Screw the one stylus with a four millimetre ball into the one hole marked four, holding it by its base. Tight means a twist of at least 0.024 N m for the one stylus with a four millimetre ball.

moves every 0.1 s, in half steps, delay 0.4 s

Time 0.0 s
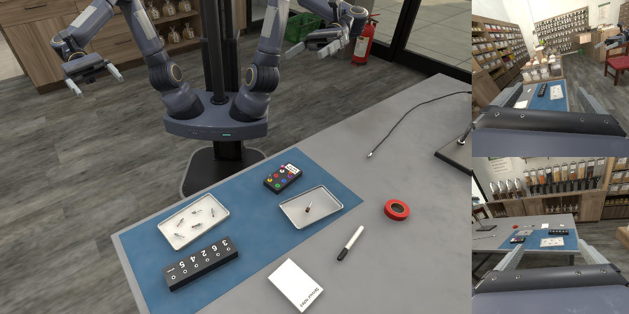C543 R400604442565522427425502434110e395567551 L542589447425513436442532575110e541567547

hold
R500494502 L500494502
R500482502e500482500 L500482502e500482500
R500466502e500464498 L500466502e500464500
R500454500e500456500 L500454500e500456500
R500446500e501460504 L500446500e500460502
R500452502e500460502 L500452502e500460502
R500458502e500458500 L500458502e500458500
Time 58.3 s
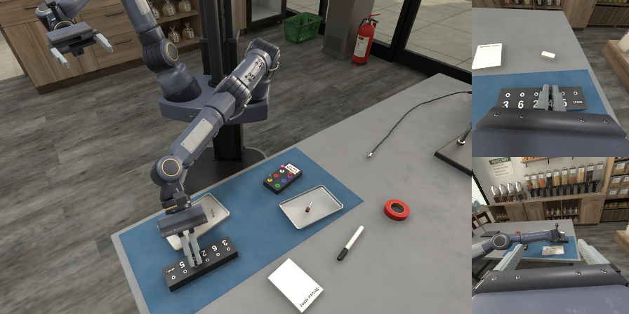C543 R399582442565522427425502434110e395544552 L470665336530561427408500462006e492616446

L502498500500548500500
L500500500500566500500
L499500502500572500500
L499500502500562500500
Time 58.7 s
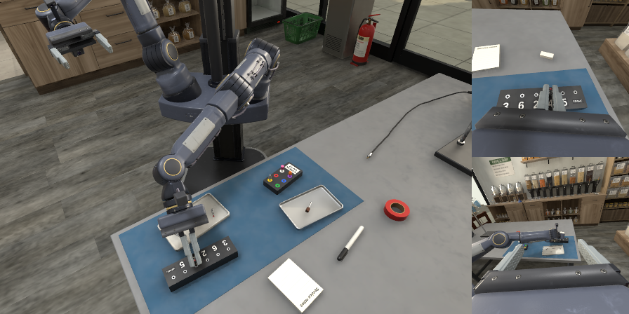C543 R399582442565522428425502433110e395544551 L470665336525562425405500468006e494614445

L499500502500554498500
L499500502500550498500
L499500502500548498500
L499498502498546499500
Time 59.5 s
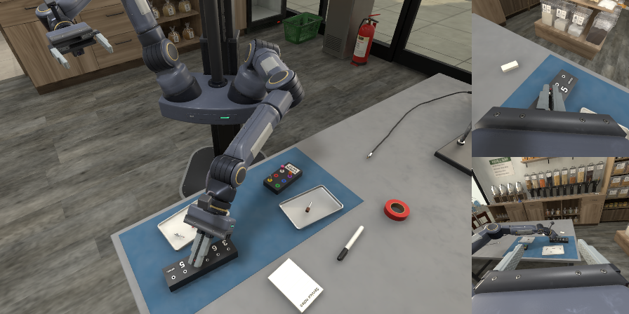C543 R399582442565522428425502434110e395544551 L468665336460562432414500551006e531612442

L501498504498524500509
L500498502498510500500
hold
L500498502500498498500
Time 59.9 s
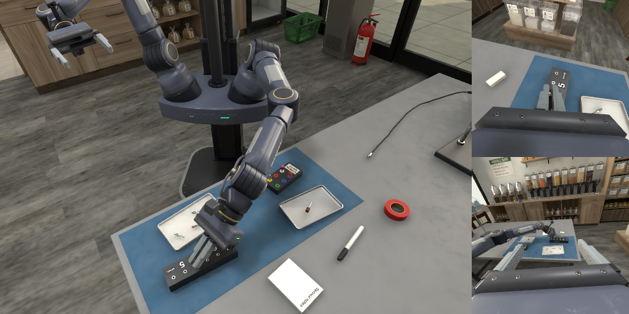C543 R399582442565522427425502434110e395544552 L468665337440562449435499576006e531625441

L502498500500486498500
L502496500500470500500
L502496501500462500500
L501498504500456500500
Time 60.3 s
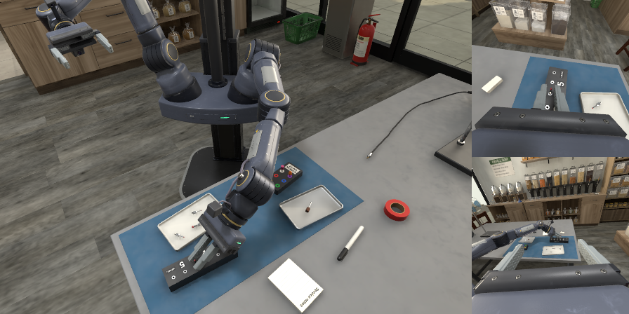C543 R400582442565522428425502433110e395544552 L468665337436561453441500581015e523627441

L502500501500454500500
L502500501500454502500
L502498501500454502500
L504498501500454500500
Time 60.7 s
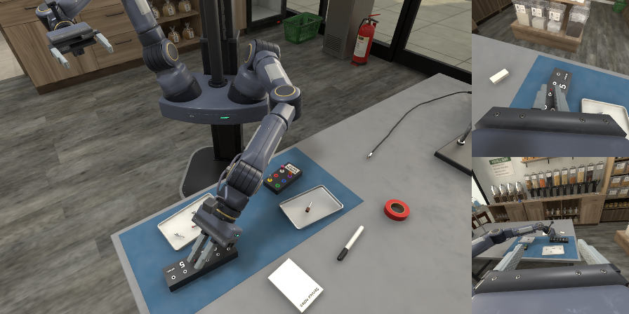C543 R400582442565522427425502434110e395544551 L468664336449562440424500565015e532623441

L504498501500450500500
L506498500500446502500
L506498500500434502500
L504496501500426500500
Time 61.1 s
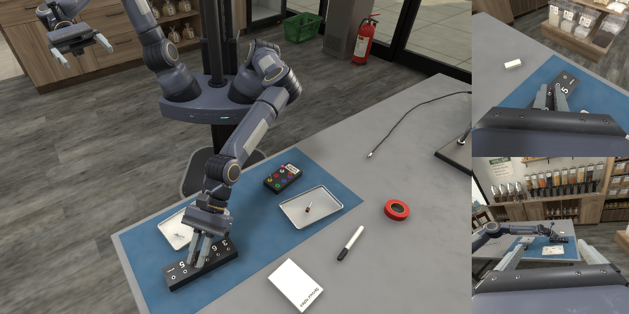C543 R399582442565522427425502434110e395544551 L469665336472562427407500536015e529609442

L503496503500434498500
L503500505500448500494
L506502507500470502500
L504502507500488500500
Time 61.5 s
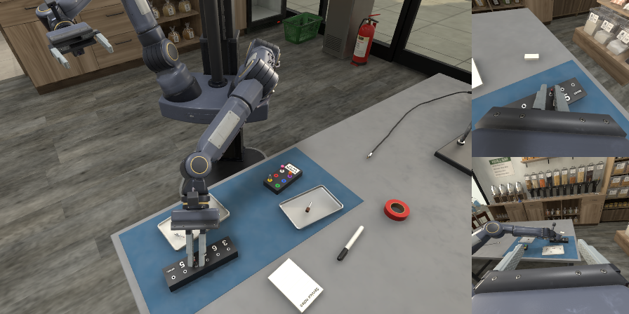C543 R400582442565522427425502434110e395544551 L470665336505562421400500493015e512603443

hold
L501502504500500500497
L502500501
hold
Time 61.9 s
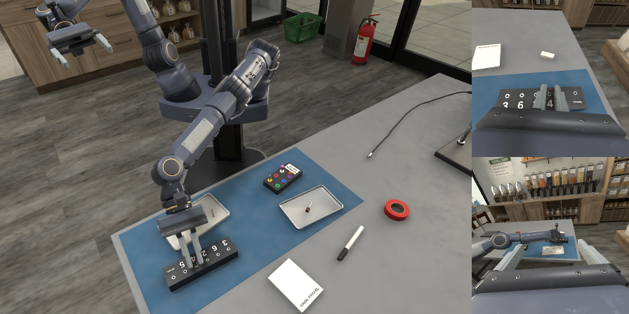C543 R399582442565522427425503434110e395544551 L470664336530561427407500462014e493616446

L502500501500514500500
L500500500500532500497
L500500500500550500500
L500502500502566500500
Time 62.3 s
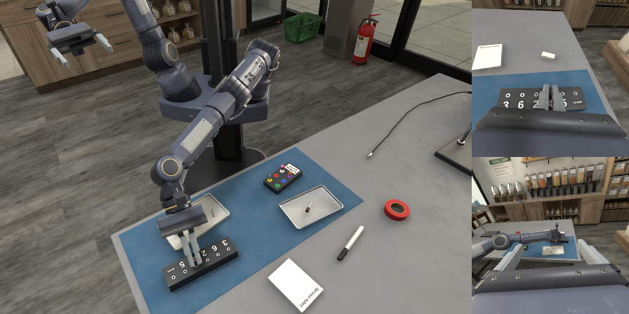C543 R399582442565522427425502434110e395544552 L470664336530561427407500462006e492616446

L499502502502572500500
L499502502500562500500
L499502504500552498500
L499502504500550498500
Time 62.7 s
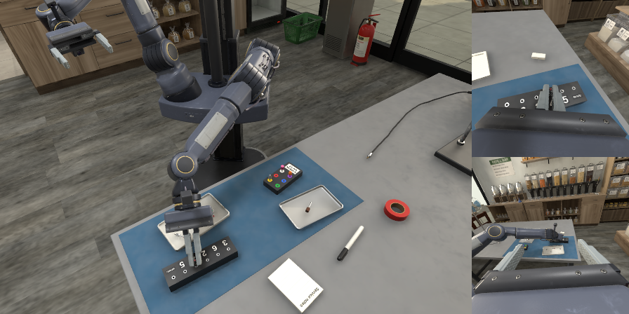C543 R399582442565522428425502433110e395544551 L469664336508561421401500490006e504606444

L499502502500548500500
L499500502500546500500
L499500502500546498500
L499500502498544499500
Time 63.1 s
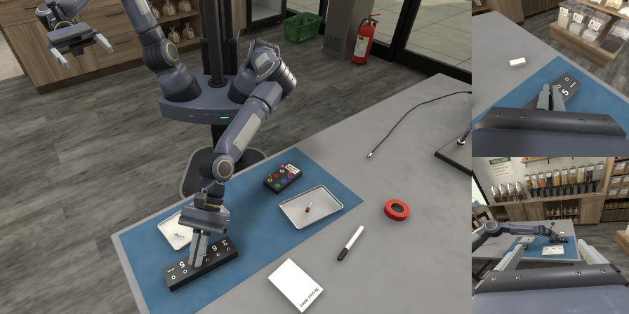C543 R399582442565522428425503434110e395544551 L469664336473562426406500535006e524605443

L500498502498540500500
L500500502498538500500
L501500504498524500500
hold
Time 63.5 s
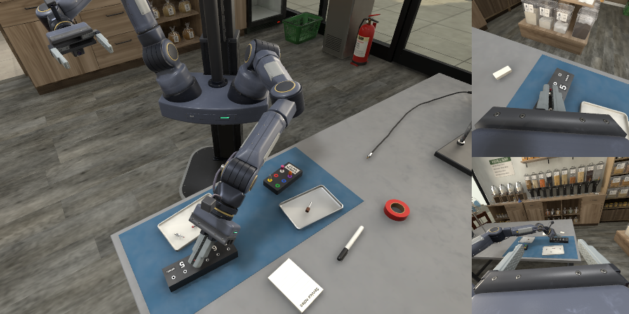C543 R400582442565522428425502434110e395544551 L468664337449562441424500565006e533620442

hold
L503500503500500500510
L503500503500500500509
hold
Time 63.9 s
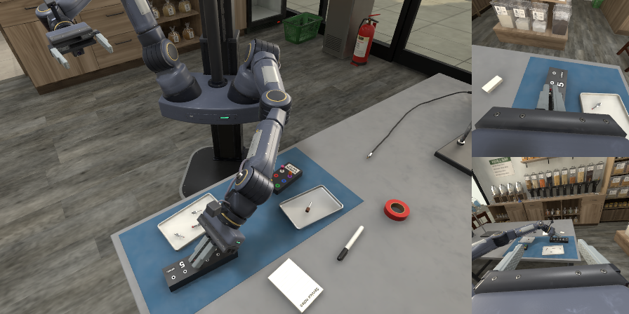C543 R399582442565522427425502434110e395544552 L468664337436561453440500580006e524627441

hold
L500496502
L500496500500486498500
L500496500500468498500
L504496501500460500500
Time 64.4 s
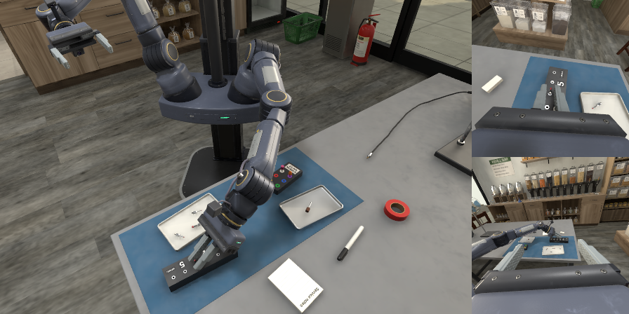C543 R399582442565522427425502434110e395544551 L468665337437561453440500580016e525627441

L502498501500458502500
L502500501500454502500
L500500502500454500500
L502498501500454500500
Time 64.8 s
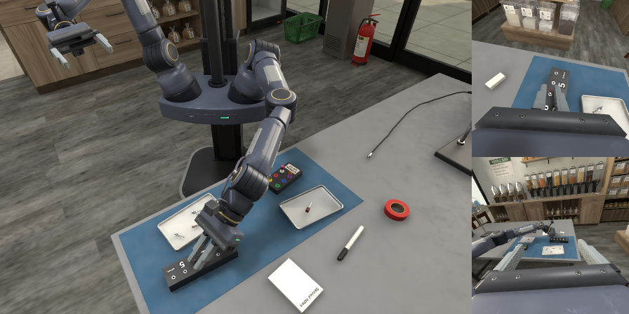C543 R399582442565522428425502434110e395544551 L468665336443562446431501573015e531625441

L502498501500452502500
L504498501500450502500
L506496500500444500500
L508498500500432500500
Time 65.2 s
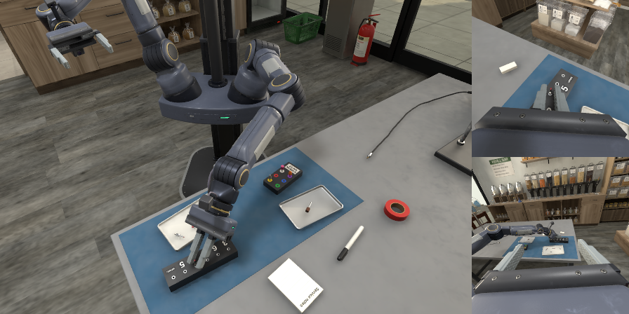C543 R400582442565522427425502434110e395544551 L468665336464562430412501547015e531612442

L504498501500426500500
L503498503500438500500
L504500507500452500494
L506502507500470502500
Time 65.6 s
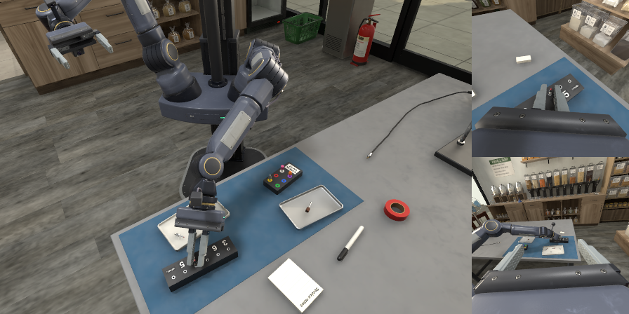C543 R399582442565522427425502434110e395544551 L469665336491562422401500511015e516603443

hold
L505500503500498500497
L503500503
hold
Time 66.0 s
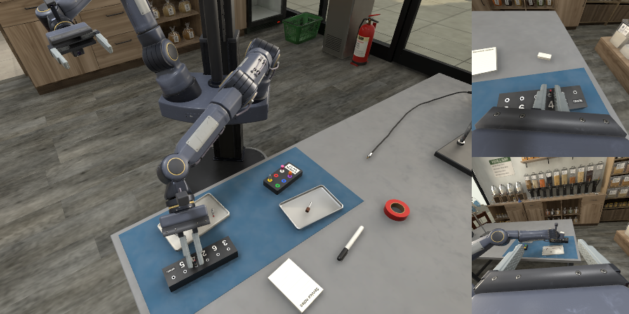C543 R399582442565522427425502434110e395544551 L470664336527561425406500466015e495613445

hold
L500500502500516500497
L500500502500534500500
L500500500502552500500
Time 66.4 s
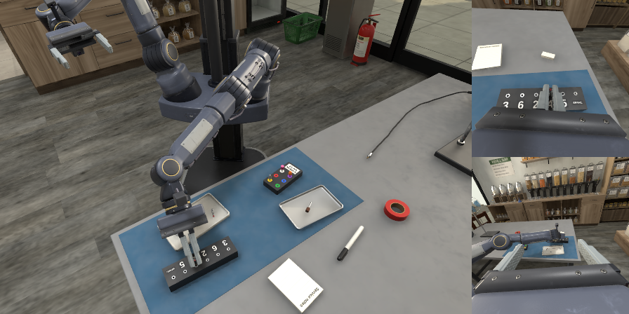C543 R399582442565522427425502434110e395544552 L470664336530561427407500462006e492616446

L500502502502566500500
L499502502502570500500
L499502504502560500500
L499502504500552500500
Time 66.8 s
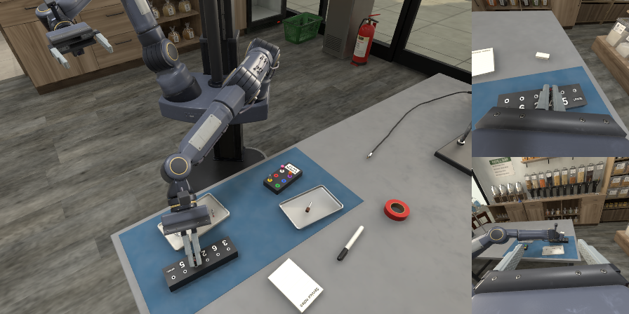C543 R399582442565522428425502433110e395544551 L469664336517561423402500479005e500609444

L499500504500550500500
L499500504500548498500
L499500504500548498500
L499498504500546500500
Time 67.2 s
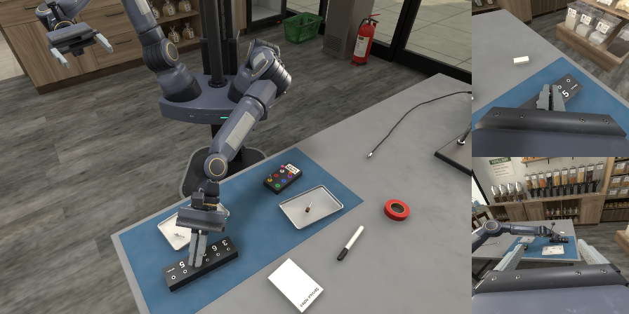C543 R399582442565522428425502434110e395544551 L469665336479562424404500527005e521604443

L501498504498542500500
L500498502498540500500
L501498504500538500510
L501500504498524500500
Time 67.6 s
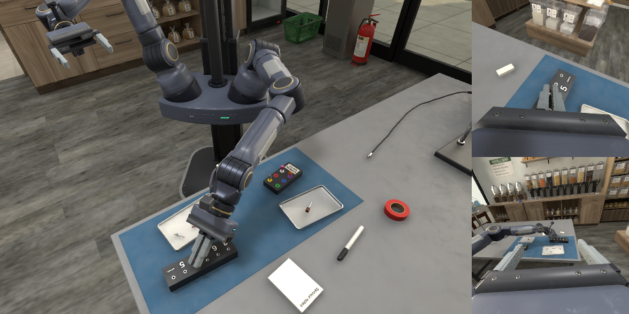C543 R399582442565522428425502434110e395544551 L468665336454562437419500559005e533617442

hold
hold
L502496501500496500500
L502496500500482500500
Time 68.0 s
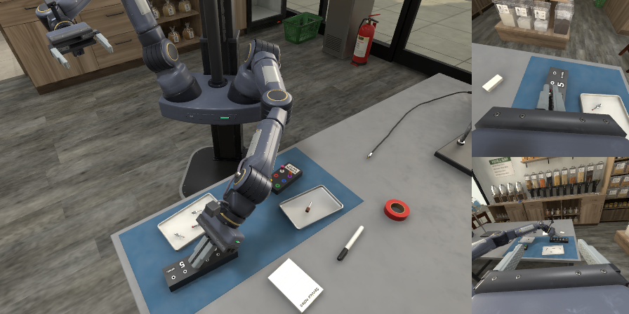C543 R399582442565522427425503434110e395544552 L468665337437562453440500580005e525626441

L502496500500468500500
L502498501500460500500
L500498502500456500500
L502500501500454500500
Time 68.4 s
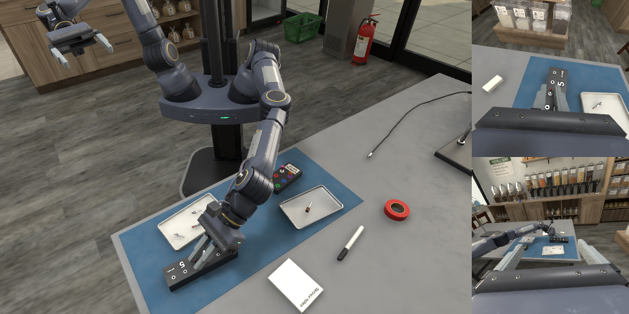C543 R399582442565522428425502434110e395544552 L468665337438562452439500579015e524627441

L502498501500454500500
L502498501500454502500
L502498501500452502500
L504498501500450502500
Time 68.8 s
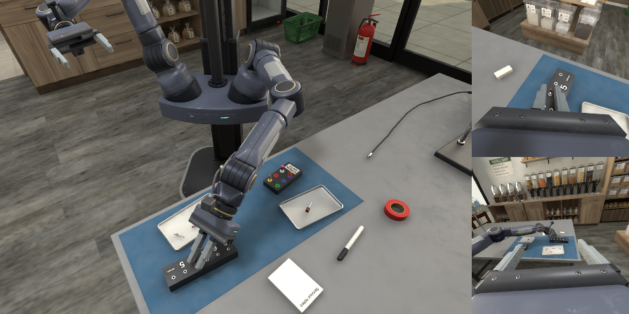C543 R399582442565522427425502434110e395544551 L468665336456562435418501557015e534620442

L506498500500444500500
L506498500500430500500
L505498503500426500500
L503498503500440500500
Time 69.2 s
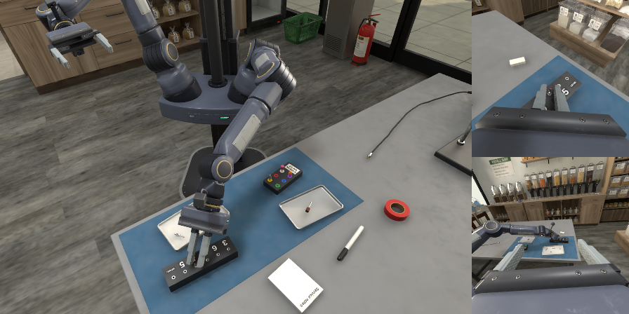C543 R399582442565522427425502434110e395544551 L469665336480562424403500526015e524605443

L503500505500452500494
L504502507500472500500
L504502507500490500494
hold
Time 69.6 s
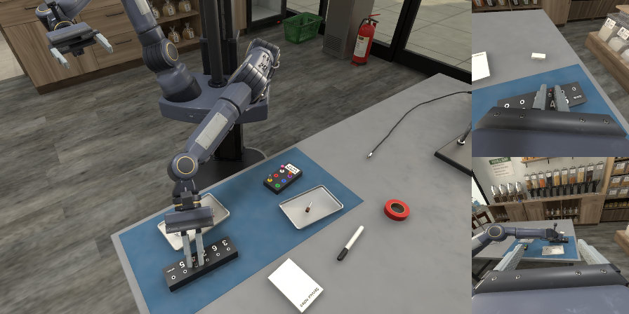C543 R399582442565522427425502434110e395544551 L470664336518561423402500478015e504606444

hold
L500500502500502502497
hold
L503498503500500500500
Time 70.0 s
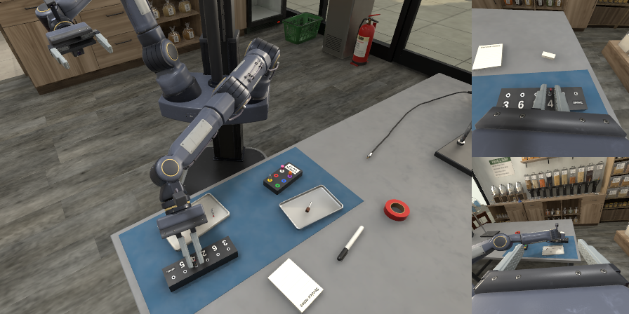C543 R399582442565522427425502434110e395544551 L470665336531561427408500461010e492617446

L502498501500502500500
L502498501500518500497
L500498500500534500500
L500498500500552500500
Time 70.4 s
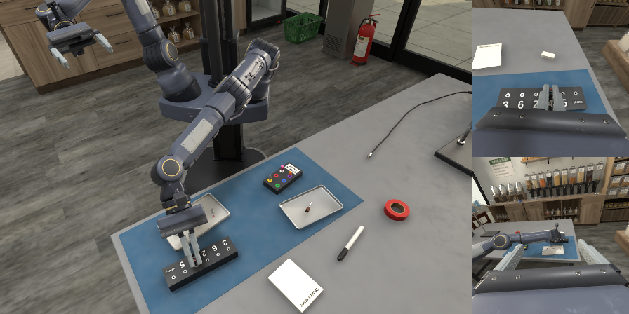C543 R399582442565522427425502434110e395544551 L470665336530561427407500462006e492616446

L498500500500570500500
L499500502500570500500
L499500502500560500500
L499500504500552498500
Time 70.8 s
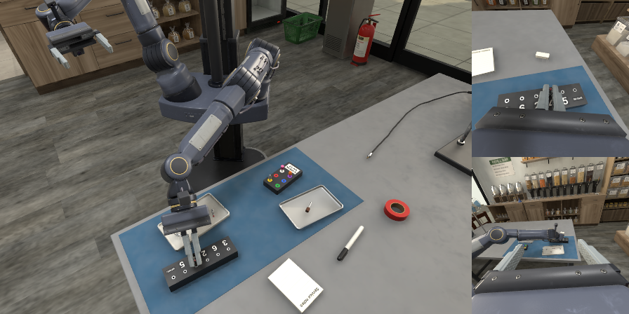C543 R399582442565522428425502433110e395544551 L469665336516561423402500479006e500609444

L499500504500548498500
L499500502500546500500
L499498502500546500500
L499498502500546500500
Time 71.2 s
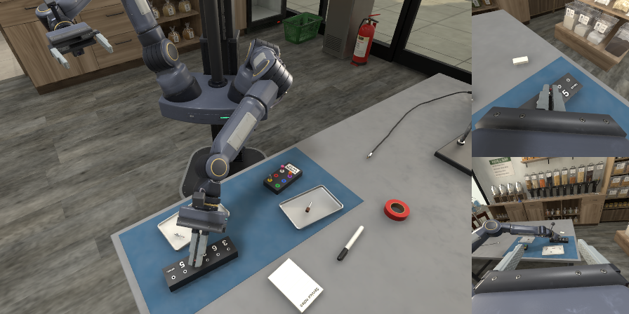C543 R399582442565522428425502434110e395544551 L469665336478562424404500528006e522604443

L500498502498544500500
L500498502498540500500
L501498504498534500500
L501498504498520500500
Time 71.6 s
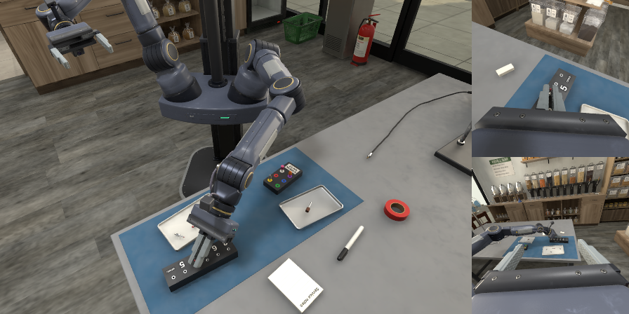C543 R400582442565522428425502434110e395544552 L468665336453562437420500560006e533617442

hold
hold
hold
L503498503500500498510
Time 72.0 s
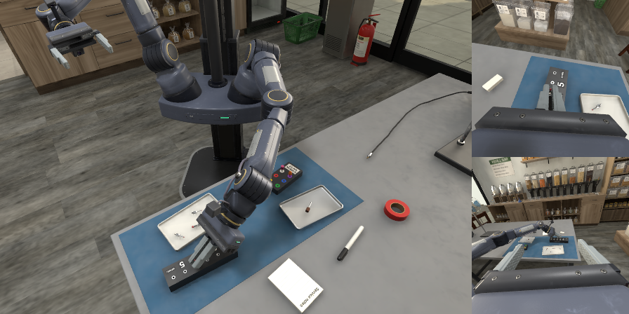C543 R399582442565522427425502434110e395544552 L468665337437561453440499580006e526626441

L503498503500500498509
L503498503500500500500
hold
L500498502500496500500
L500498500500482500500
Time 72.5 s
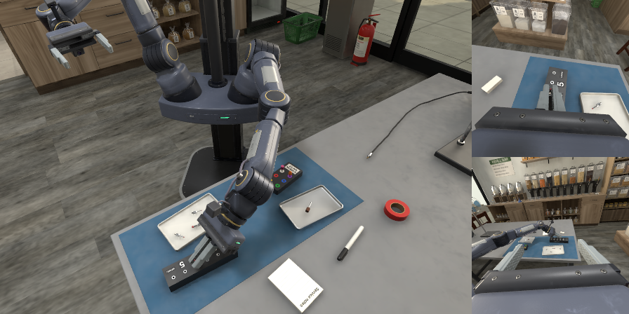C543 R399582442565522428425502434110e395544552 L468665337437562453441500580006e524627441

L502496500500468500500
L502498501500460500500
L500498502500456500500
L502500501500454500500
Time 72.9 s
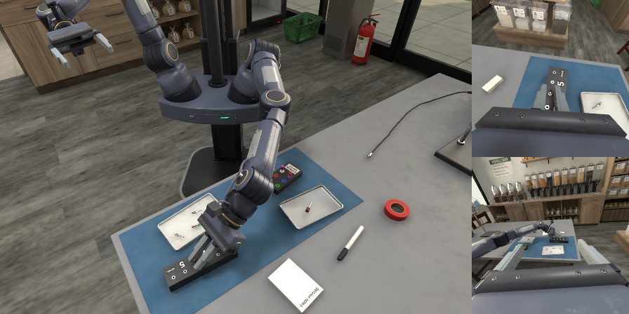C543 R399582442565522427425502434110e395544551 L468665337437562452440500580015e525627441

L502498501500454500500
L502498501500454502500
L502498501500452502500
L507498502500450500500
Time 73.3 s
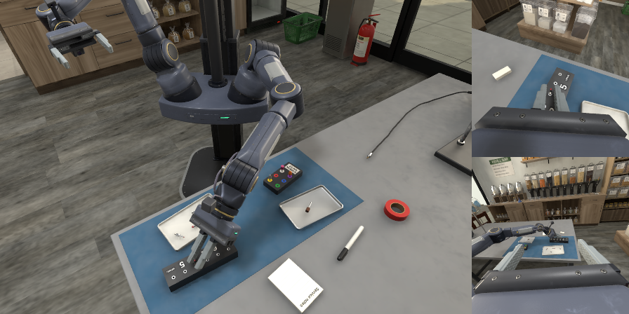C543 R400582442565522427425502434110e395544551 L468665336454562437420500560015e533619442

L506496500500442500500
L506498500500428500500
L504498501498428500500
L503498503498440500500
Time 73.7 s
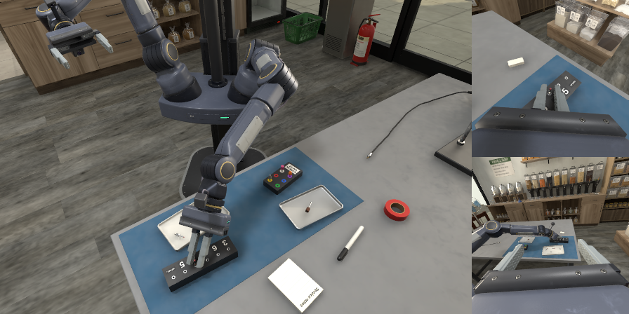C543 R399582442565522427425502434110e395544551 L469665336477562425404500529015e524605443

L504500507500454502494
L504502507502474501500
hold
hold
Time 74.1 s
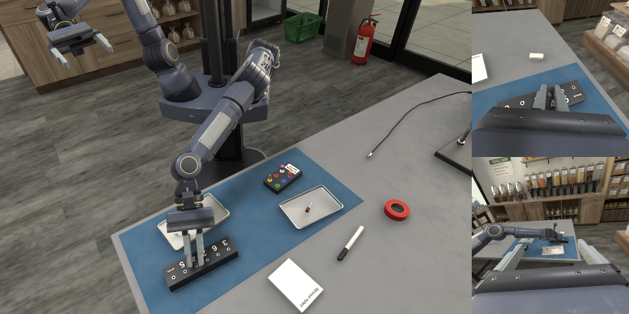C543 R399582442565522427425502434110e395544551 L470664336514561422402500482015e504607444

L503500503500500500497
hold
hold
hold
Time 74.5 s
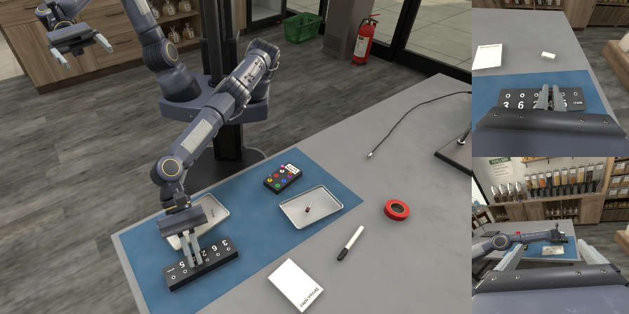C543 R399582442565522427425502434110e395544551 L470664336530562427408500462007e492617446

L501500504500504500497
L500500502500520500500
L500500502500536500500
L500500502500554500500
L499502502502570500500
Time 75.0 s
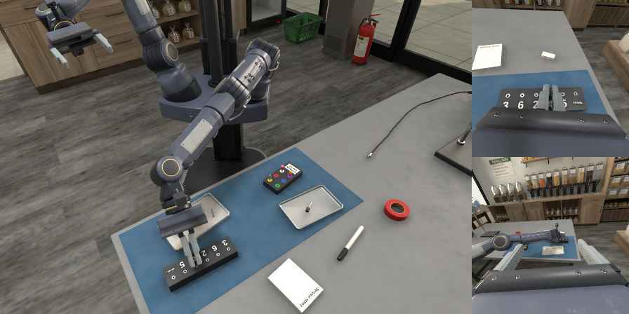C543 R399582442565522427425502434110e395544552 L470664336530561427408500462006e492617446

L499502504502568500500
L499502504502560500500
L499502504501550498500
L499502504500548498500
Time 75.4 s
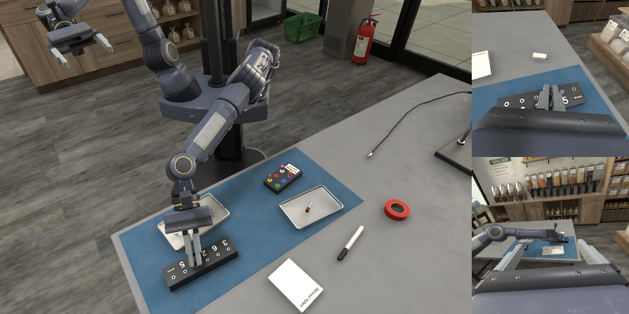C543 R399582442565522428425502433110e395544551 L469664336510561421401500487006e506605444

L499500504500548500500
L499500504500548500500
L499500504500546498500
L501500504500542498500
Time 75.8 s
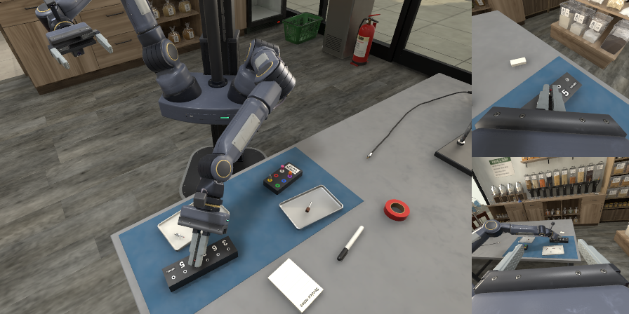C543 R399582442565522428425503434110e395544551 L469664336474562426406500533006e525606443

L501500504500540500500
L501500504498534500510
L501500504498520500509
hold
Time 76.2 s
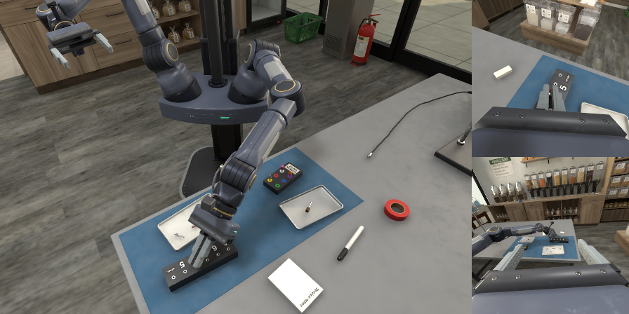C543 R400582442565522428425502434110e395544552 L468664336450562439423500564006e533621442

L503500503
hold
hold
L502498500500494500500
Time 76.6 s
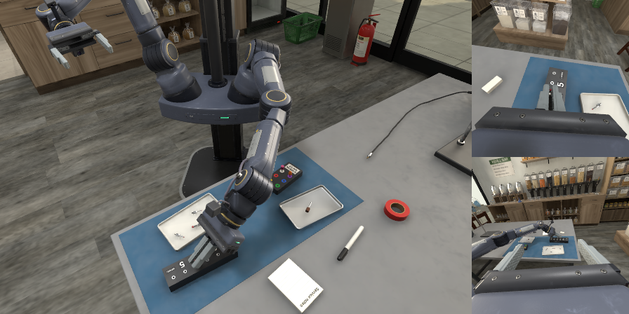C543 R399582442565522427425502434110e395544552 L468664337436561453441500581006e524627441

L502498500500478500500
L502496501500466500500
L503496503500460500500
L500498502500456500500
